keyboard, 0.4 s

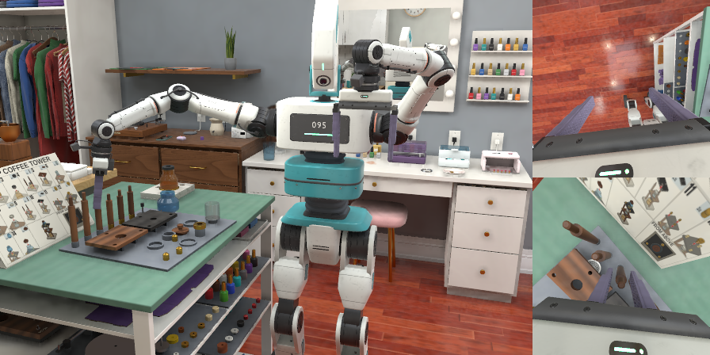R -587 530 1676, -15 99 -5, -31 0 95, 40. L 252 278 1303, 0 100 0, -95 0 31, 128. Base. Camera 654, 0 25 97, 100 0 0

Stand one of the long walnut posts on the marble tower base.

R> f1 x25
